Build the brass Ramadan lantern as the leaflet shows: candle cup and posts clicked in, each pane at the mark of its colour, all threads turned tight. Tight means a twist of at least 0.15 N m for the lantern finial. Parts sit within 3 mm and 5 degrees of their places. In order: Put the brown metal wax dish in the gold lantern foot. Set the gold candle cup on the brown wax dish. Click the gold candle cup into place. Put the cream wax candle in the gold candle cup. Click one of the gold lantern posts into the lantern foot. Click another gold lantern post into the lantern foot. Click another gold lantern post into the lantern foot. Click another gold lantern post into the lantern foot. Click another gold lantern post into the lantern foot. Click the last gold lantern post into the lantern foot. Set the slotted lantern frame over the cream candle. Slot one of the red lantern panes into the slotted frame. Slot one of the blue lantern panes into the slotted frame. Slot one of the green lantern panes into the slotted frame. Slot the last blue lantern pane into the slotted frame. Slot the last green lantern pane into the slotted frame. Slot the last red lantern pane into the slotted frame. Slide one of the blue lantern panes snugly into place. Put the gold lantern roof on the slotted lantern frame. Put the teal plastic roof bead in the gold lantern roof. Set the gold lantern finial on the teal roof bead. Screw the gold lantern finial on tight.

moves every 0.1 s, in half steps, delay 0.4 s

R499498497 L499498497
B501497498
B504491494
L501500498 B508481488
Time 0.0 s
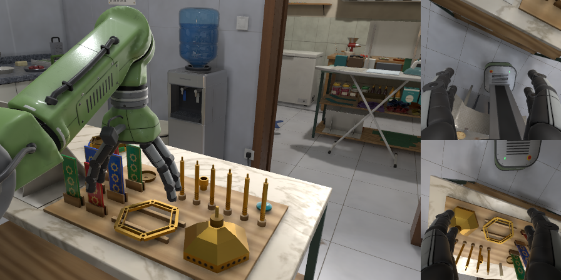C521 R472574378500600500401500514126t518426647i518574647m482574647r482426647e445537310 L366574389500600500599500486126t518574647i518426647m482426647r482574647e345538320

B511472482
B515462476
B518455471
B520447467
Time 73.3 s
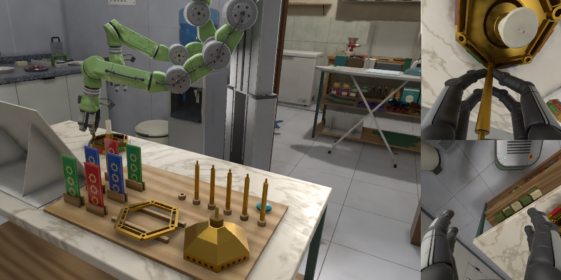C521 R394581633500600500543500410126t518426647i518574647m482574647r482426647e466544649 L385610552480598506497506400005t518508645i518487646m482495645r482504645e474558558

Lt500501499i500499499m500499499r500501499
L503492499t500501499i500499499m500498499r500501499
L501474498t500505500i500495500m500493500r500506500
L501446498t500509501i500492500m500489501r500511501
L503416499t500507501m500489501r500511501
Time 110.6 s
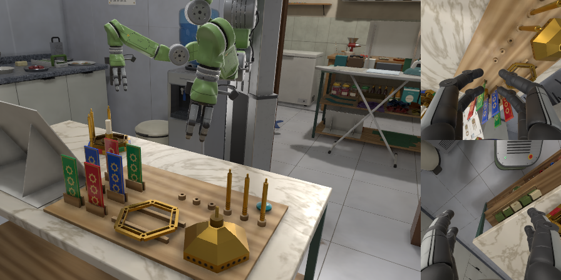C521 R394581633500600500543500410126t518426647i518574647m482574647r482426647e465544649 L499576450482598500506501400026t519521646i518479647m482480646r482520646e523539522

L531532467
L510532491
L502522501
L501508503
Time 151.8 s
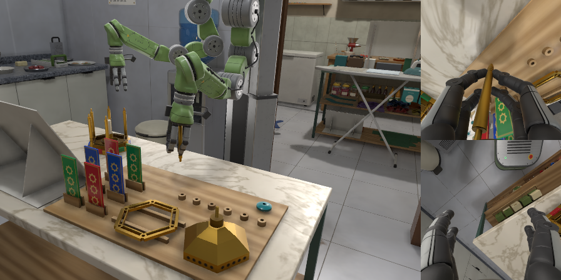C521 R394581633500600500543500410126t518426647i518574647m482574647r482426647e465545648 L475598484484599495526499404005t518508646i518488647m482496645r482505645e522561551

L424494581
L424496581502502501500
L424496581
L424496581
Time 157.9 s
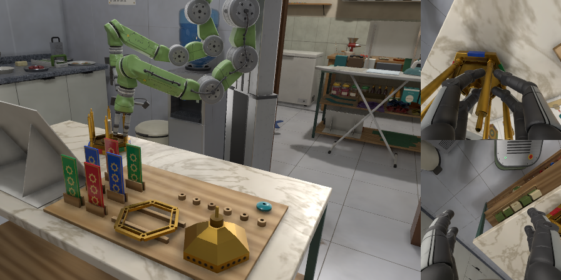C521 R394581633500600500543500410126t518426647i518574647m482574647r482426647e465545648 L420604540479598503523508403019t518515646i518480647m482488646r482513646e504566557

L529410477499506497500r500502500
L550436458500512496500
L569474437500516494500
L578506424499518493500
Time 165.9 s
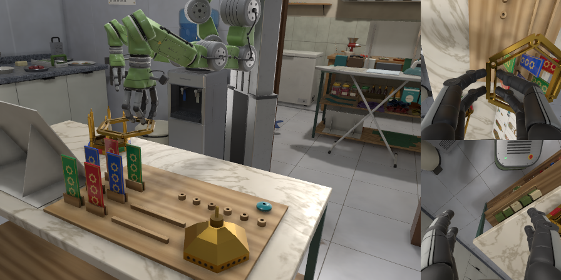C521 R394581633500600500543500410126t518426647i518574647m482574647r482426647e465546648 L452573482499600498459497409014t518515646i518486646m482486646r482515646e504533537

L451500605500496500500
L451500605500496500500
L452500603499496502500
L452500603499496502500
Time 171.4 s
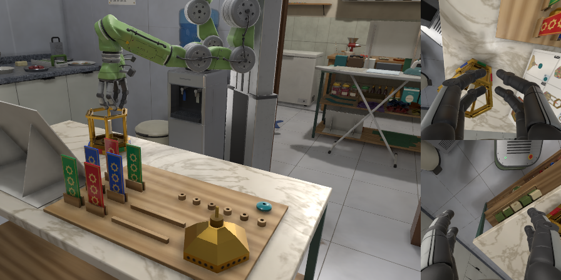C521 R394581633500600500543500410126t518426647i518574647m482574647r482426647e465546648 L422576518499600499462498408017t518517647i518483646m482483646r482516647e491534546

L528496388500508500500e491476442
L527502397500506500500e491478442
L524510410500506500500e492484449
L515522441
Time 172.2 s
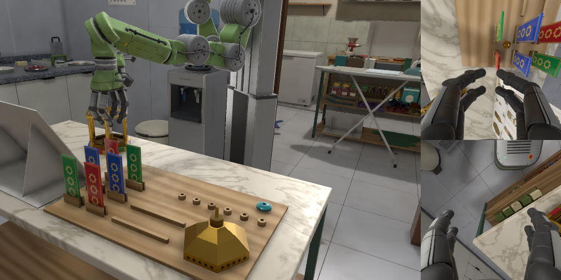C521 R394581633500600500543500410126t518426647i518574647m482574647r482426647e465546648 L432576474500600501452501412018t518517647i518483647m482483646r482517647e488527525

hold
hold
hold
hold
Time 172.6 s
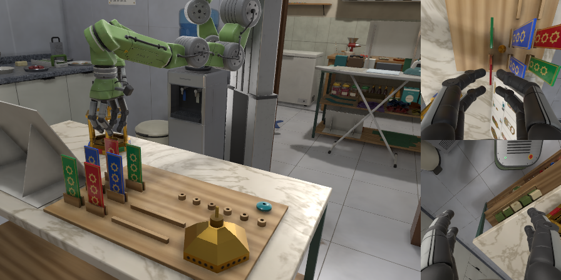C521 R394581633500600500543500410126t518426647i518574647m482574647r482426647e465546648 L432580472500600500452500412018t518517647i518483647m482483646r482517647e488529524

hold
L500496504
hold
L501498503
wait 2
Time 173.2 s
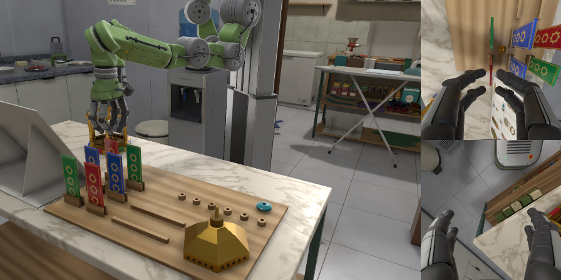C521 R394581633500600500543500410126t518426647i518574647m482574647r482426647e465546648 L432580472500600500452500412018t518517647i518483647m482483646r482517647e488529525

L502510501
L504522502
L504534502
L502536501
L502534501
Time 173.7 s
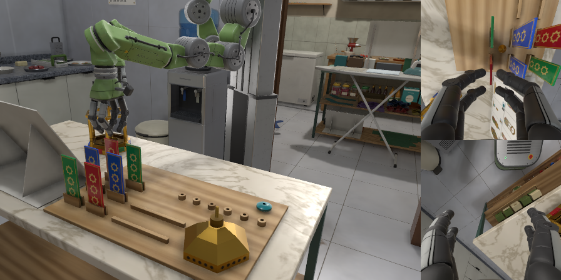C521 R394581633500600500543500410126t518426647i518574647m482574647r482426647e465546648 L432581472500600500452500412018t518517647i518483647m482483646r482517647e488529525

L502524501
L504512502
hold
L501498503
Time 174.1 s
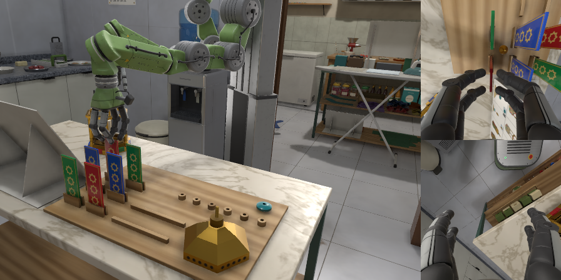C521 R394581633500600500543500410126t518426647i518574647m482574647r482426647e465546648 L432588472500600500452500412018t518517647i518483647m482483646r482517647e488533525

Lt500496500i500503500m500503500r500497500
Lt500494500i500505500m500505500r500495500
Lt500494500i500505500r500495500
Lt500494500i500505500m500505500r500494500
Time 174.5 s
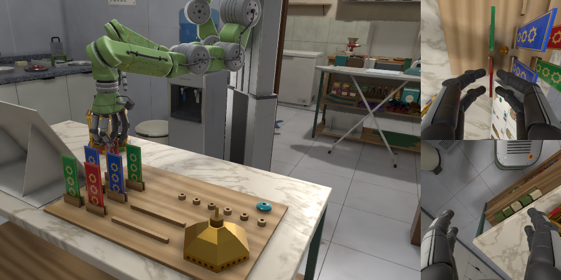C521 R394581633500600500543500410126t518426647i518574647m482574647r482426647e465546648 L433590472500600500452500412018t518517647i518483647m482483646r482517647e489534525

Lt500494500i500505500m500505500r500494500
Lt500494500i500505500m500505500r500494500
Lt500499500i500501500m500505500r500494500
Lt500494497i500509496m500508496r500492496
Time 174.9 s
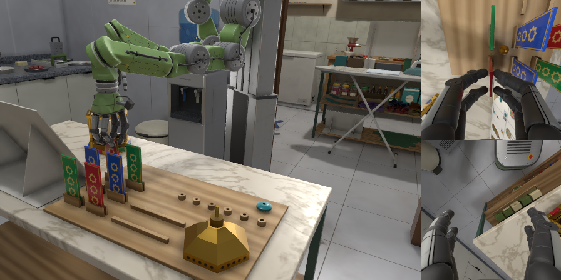C521 R394581633500600500543500410126t518426647i518574647m482574647r482426647e465546648 L432590472500600500452500412006t518510647i518488647m482488647r482511647e489534525

Lt500488493i500518491m500517491r500484491
Lt500483490i500524486m500523486r500477486
Li500524488m500522488
Lt500485492i500523488r500479488
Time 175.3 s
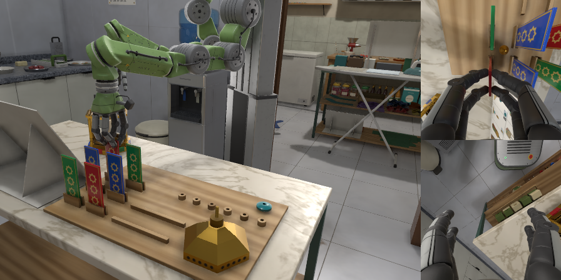C521 R394581633500600500543500410126t518426647i518574647m482574647r482426647e465546648 L432590472500600500452500412002t518507647i518490647m482490647r482508648e489534525

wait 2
L502460501
L500422504
L492406519500498500500
L484416539500496500500
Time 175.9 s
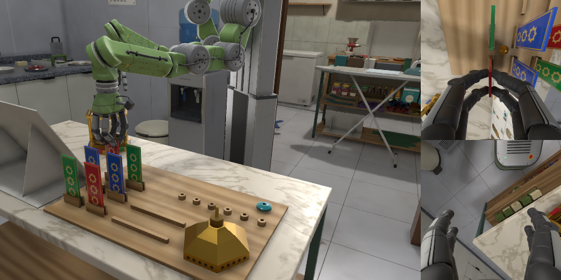C521 R394581633500600500543500410126t518426647i518574647m482574647r482426647e465546648 L432590472500600500452500412000t518506646i518491646m482492646r482507646e489534525

L473424562500494500500
L464434578501494498500
L458444589501492498500
L456448592500492500500
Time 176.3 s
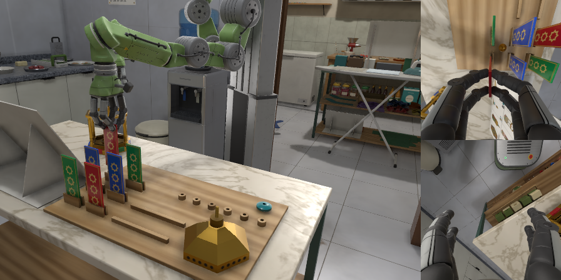C521 R394581633500600500543500410126t518426647i518574647m482574647r482426647e465546648 L431574475499600500454499411000t518506646i518491646m482492646r482507646e488527526

L455454596502492501500
L455458594503492499500
L455458594501492498500
L455460594500492500500
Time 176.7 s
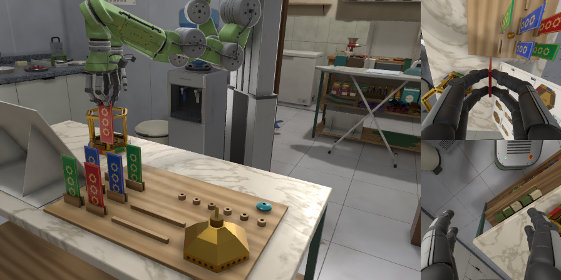C521 R394581633500600500543500410126t518426647i518574647m482574647r482426647e465546648 L422562492500600499459499409000t518506646i518491646m482492646r482507646e484521534

L455462596502490501500
L455468594502490501500
L460476587500492500500
L467488575500494500500
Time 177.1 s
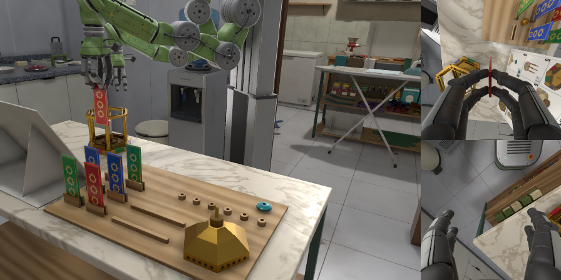C521 R394581633500600500543500410126t518426647i518574647m482574647r482426647e465546648 L412554512500600499464499407000t518506646i518491646m482492646r482507646e479516542

L481506546
L492518519
L501520503
L504512500
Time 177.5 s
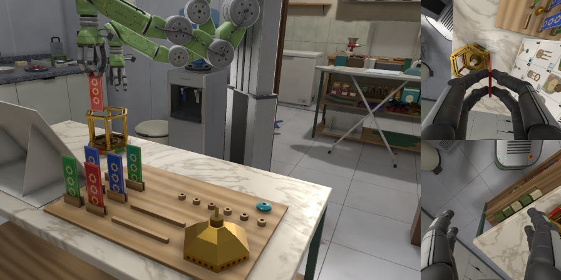C521 R394581633500600500543500410126t518426647i518574647m482574647r482426647e465546648 L403549530501600499470499405000t518506646i518491646m482492646r482507646e473513549

L504504500
hold
L502498501
hold
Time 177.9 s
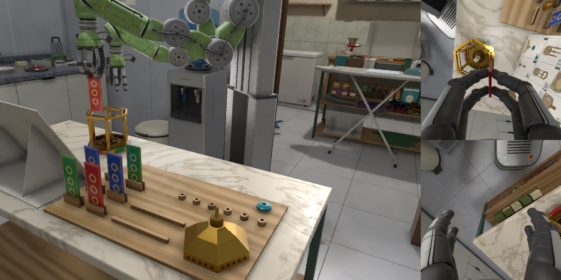C521 R394581633500600500543500410126t518426647i518574647m482574647r482426647e465546648 L402552533500600499470500404000t518506646i518491646m482492646r482507646e473516550

hold
hold
hold
hold
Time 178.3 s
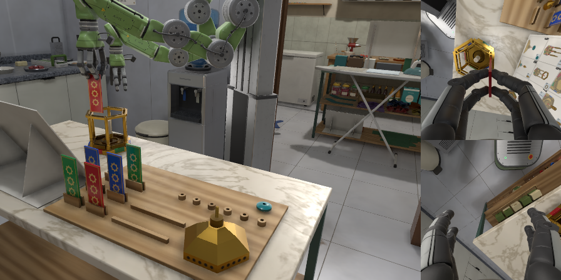C521 R394581633500600500543500410126t518426647i518574647m482574647r482426647e465546648 L402553533500600499470499404000t518506646i518491646m482492646r482507646e473516550

L505498498
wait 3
L503508499502500501500
L503516499504502502500
L503524499e498514495
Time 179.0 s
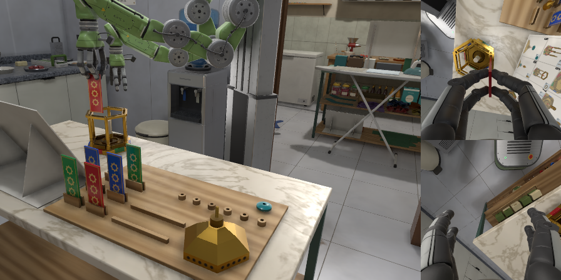C521 R394581633500600500543500410126t518426647i518574647m482574647r482426647e465546648 L402553532500600499470499404000t518506646i518491646m482492646r482507646e473516550

L503524499
L503516499
hold
hold
hold
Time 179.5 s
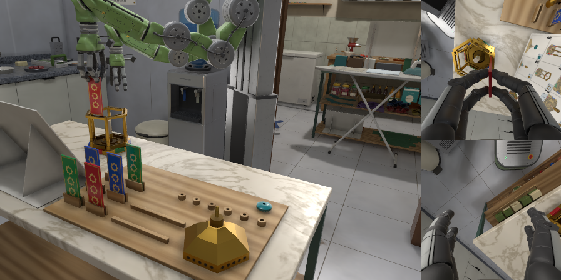C521 R394581633500600500543500410126t518426647i518574647m482574647r482426647e465546648 L402556532500600501469501405000t518506646i518491646m482492646r482507646e473519550

L504530502e500512500
L504564502498502499500
L502592501
L502598501500500500500
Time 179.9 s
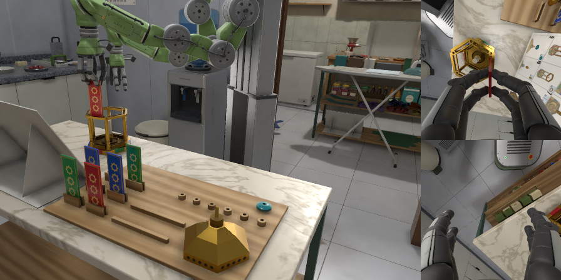C521 R394581633500600500543500410126t518426647i518574647m482574647r482426647e465546648 L402558532500600501470501405000t518506646i518491646m482492646r482507646e473520550

L504588502
L503566499
L503538499
L504518502
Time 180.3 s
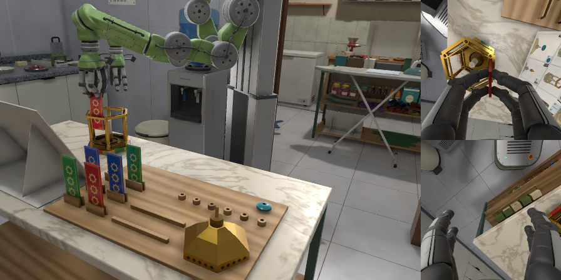C521 R394581633500600500543500410126t518426647i518574647m482574647r482426647e465546648 L402575532501600501469501405000t518506646i518491646m482492646r482507646e474530550

L504508502
L504508502
L503504499
hold
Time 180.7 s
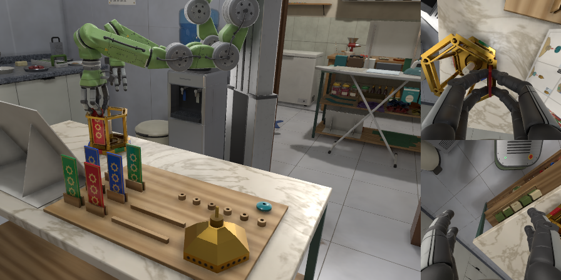C521 R394581633500600500543500410126t518426647i518574647m482574647r482426647e465546648 L402585532501600501469501405000t518506646i518491646m482492646r482507646e475536550

hold
L502498501
Lt500489495i500518492m500517492r500484492
Lt500496499i500506498m500506498r500494498
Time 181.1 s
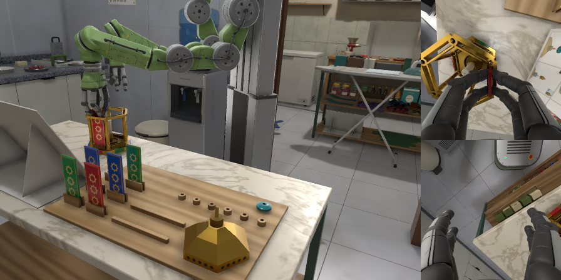C521 R394581633500600500543500410126t518426647i518574647m482574647r482426647e465546648 L402586532500600501469501405000t518506646i518491646m482492646r482507646e476537550

L503496499t500501500i500499500m500499500r500501500
Li500499500m500499500
Lt500501499i500499499m500499499r500501499
Lt500502499i500498499m500498499r500502499
L504494502t500507500i500495500m500495500r500506500
L504474500t500507500i500494500m500494500r500507500
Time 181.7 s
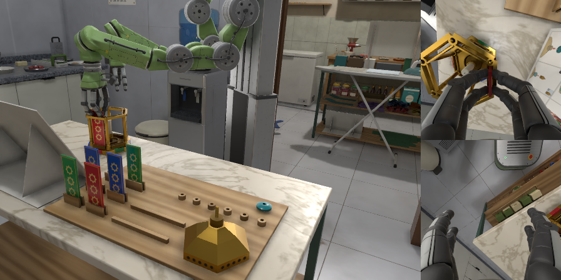C521 R394581633500600500543500410126t518426647i518574647m482574647r482426647e465546648 L402586532500600501469501405003t518508647i518489647m482490647r482509647e475537550

L505456493t500504500i500497500m500497500r500504500
L512452466500502500500t500503500i500498500m500498500r500503500
L521462437500506500500
L528474410500506500500
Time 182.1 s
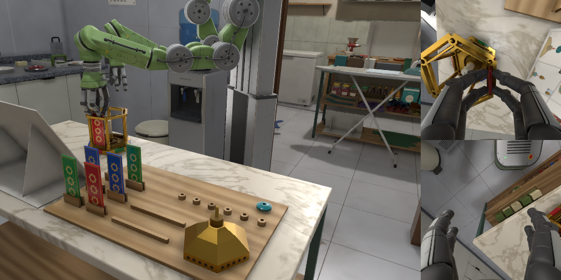C521 R394581633500600500543500410126t518426647i518574647m482574647r482426647e465546648 L402585532500600501469501405011t518513646i518486646m482487646r482512646e476536550

L531484396500506500500
L534490391500508500500
L534492391498508499500
L534492391498508499500e500476446
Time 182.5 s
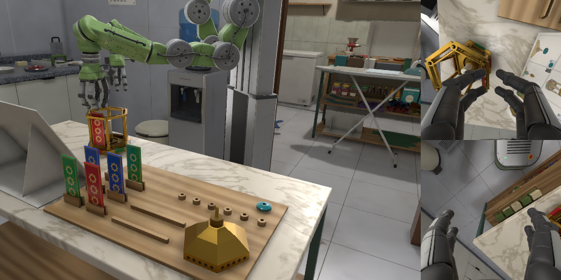C521 R394581633500600500543500410126t518426647i518574647m482574647r482426647e465546648 L404576523500600501467500406018t518517646i518483646m482484646r482516646e476531545

L534494391498508499500e503474445
L534496391497508501500e501476444
L533496392497506501500
L534496391499506502500
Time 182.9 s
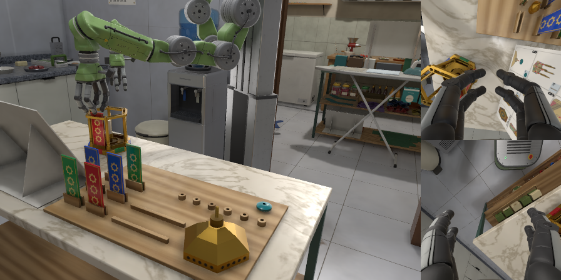C521 R394581633500600500543500410126t518426647i518574647m482574647r482426647e465546648 L411575500500600501462501408018t518517646i518483646m482484646r482516646e477527534

L533500392499506502500
L531508398497506501500
L527514412497506501500e497490445
Re498494499 L518522445e497504464
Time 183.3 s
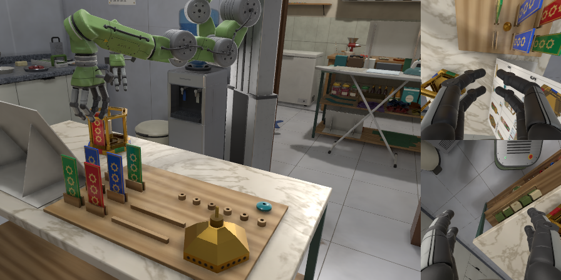C521 R394581633500600500543500410126t518426647i518574647m482574647r482426647e465546648 L417574477501600501457501410018t518517646i518483646m482484646r482516646e478522522

L509526478497502501500e501512487
L503518497e501510498
L501512503e500510500
Le498504499
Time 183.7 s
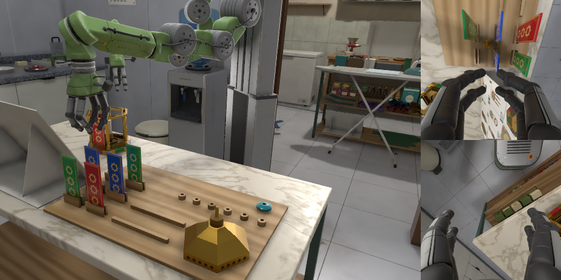C521 R394581633500600500543500410126t518426647i518574647m482574647r482426647e465546648 L423576457500600501453501412018t518517646i518483646m482484646r482516646e478519511

hold
hold
hold
hold
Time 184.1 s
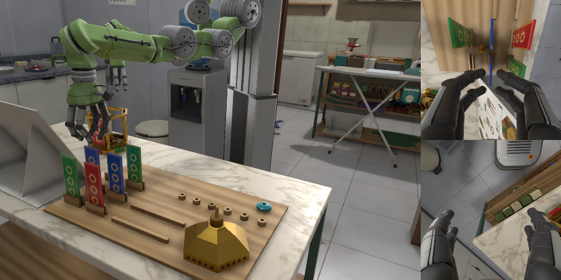C521 R394581633500600500543500410126t518426647i518574647m482574647r482426647e465545648 L424580455500600500452500412018t518517646i518483646m482484646r482516646e478521511

L503498503
L502498505
hold
L502498505
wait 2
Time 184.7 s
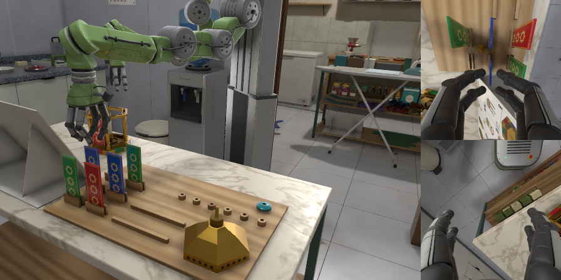C521 R394581633500600500543500410126t518426647i518574647m482574647r482426647e465545648 L424580455500600500452500412018t518517646i518483646m482484646r482516646e478521511

L501508503
L501520503
L501532503
L503536503500498500500
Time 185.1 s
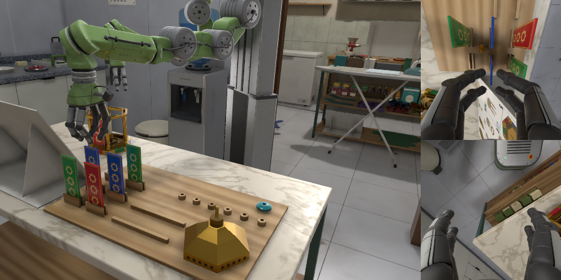C521 R394581633500600500543500410126t518426647i518574647m482574647r482426647e465545648 L424581456500600500452500412018t518517646i518483646m482484646r482516646e478521511

L503532503
L504522502
L502510501
hold
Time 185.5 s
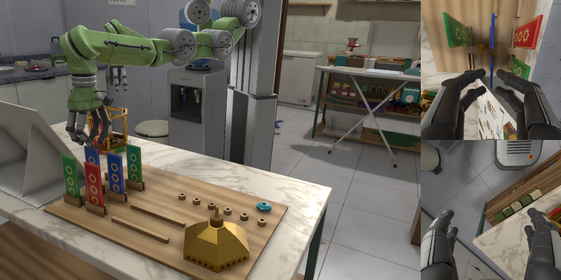C521 R394581633500600500543500410126t518426647i518574647m482574647r482426647e465545648 L423586456500600500452500412018t518517646i518483646m482484646r482516646e478524511

hold
L503498503t500498500i500502500m500502500r500498500
Lt500495500i500504500m500504500r500496500
Li500504500r500496500
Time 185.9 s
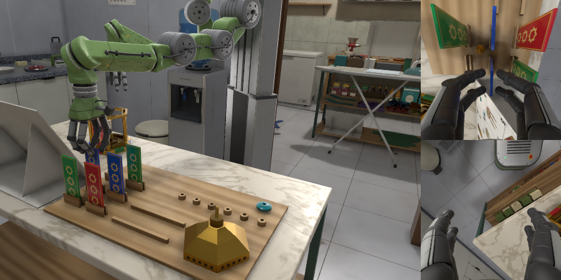C521 R394581633500600500543500410126t518426647i518574647m482574647r482426647e465545648 L423590456500600500453500412018t518517646i518483646m482484646r482516646e478525511

Lt500495500i500504500m500504500r500496500
Lt500496500i500504500m500504500r500496500
Lt500496500i500504500m500504500r500496500
Lt500496500i500505500m500504500r500495500
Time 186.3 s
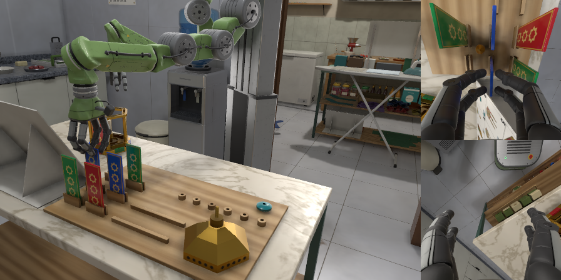C521 R394581633500600500543500410126t518426647i518574647m482574647r482426647e465545648 L423590456500600500453500412011t518513646i518486646m482487646r482513646e478525511

Lt500495500i500505500m500504500r500495500
Lt500498499i500504499m500503499r500497499
Lt500492496i500512494m500512494r500489494
Lt500487492i500521488m500520489r500481489
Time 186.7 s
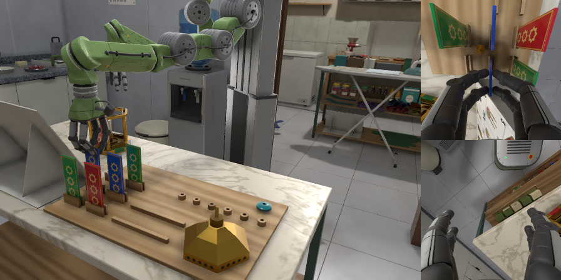C521 R394581633500600500543500410126t518426647i518574647m482574647r482426647e465545648 L424590456500600500453500412003t518508647i518490647m482490647r482510647e478525511

Lt500485492i500522488m500522488r500478488
Lm500521489r500479489
hold
hold
L501458503r500480489
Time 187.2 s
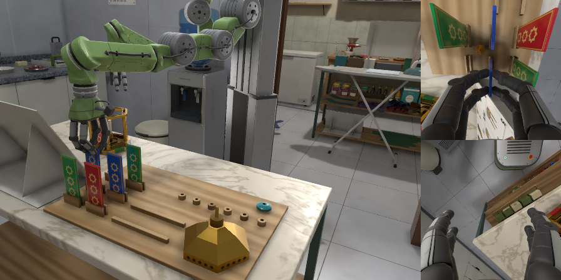C521 R394581633500600500543500410126t518426647i518574647m482574647r482426647e465545648 L423590456500600500453500412000t518507646i518492646m482492646r482507646e478525511

L500420506500502500500
L495406524500506500500
L490418546500512500500
L478430569500520500500
L471440587501524498500
L466452599501526498500
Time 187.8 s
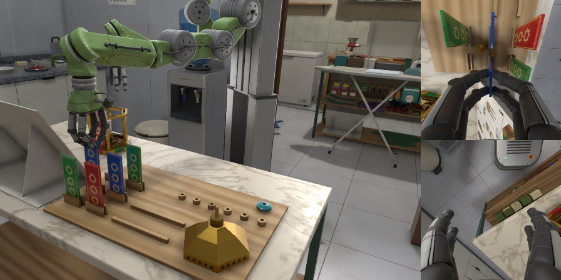C521 R394581633500600500543500410126t518426647i518574647m482574647r482426647e465545648 L423580456500600500452500412000t518507646i518492646m482492646r482507646e478521512

L464458604501528498500
L465464607503530499500
L465466607503530499500
L466468605501528498500e482490549
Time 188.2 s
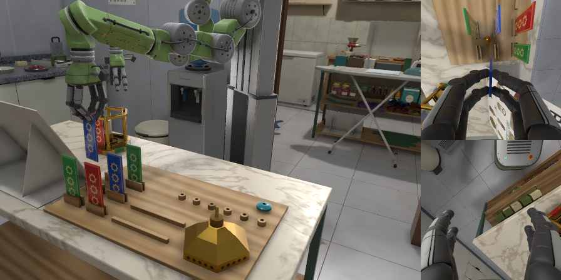C521 R394581633500600500543500410126t518426647i518574647m482574647r482426647e465545648 L418567471500600499440499420000t518507646i518492646m482492646r482507646e477517521

L463468606500528500500e481490546
L463468606502528501500e481486546
L464470604503528499500e480480544
L467470603501528498500e476486544
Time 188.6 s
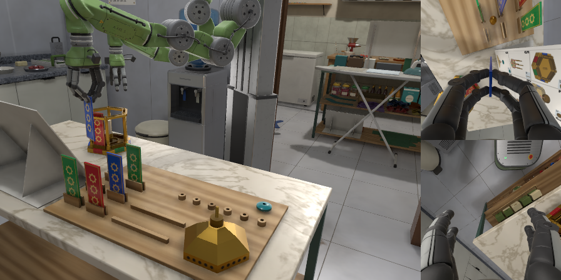C521 R394581633500600500543500410126t518426647i518574647m482574647r482426647e465545648 L410560492500600500425500434000t518507646i518492646m482492646r482507646e475515532

L465470602500528500500
L465474602502528501500
L465476602502528501500
L470484596502526501500
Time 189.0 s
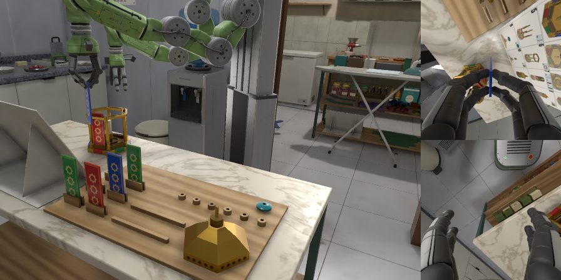C521 R394581633500600500543500410126t518426647i518574647m482574647r482426647e465545648 L402553514500600499413500450000t518507646i518492646m482492646r482507646e471512542

L475494583502522501500
L485510552500514500500
L495522522500506500500
L501520503
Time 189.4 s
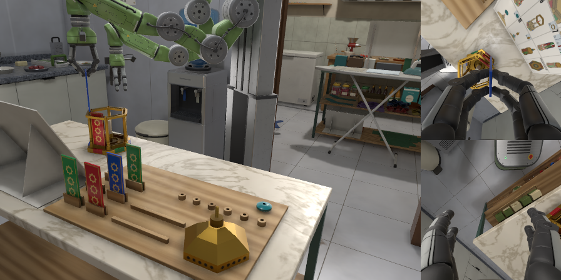C521 R394581633500600500543500410126t518426647i518574647m482574647r482426647e465545648 L394548535500600499405500469000t518507646i518492646m482492646r482507646e466509552

L503510499
hold
L504500500
hold
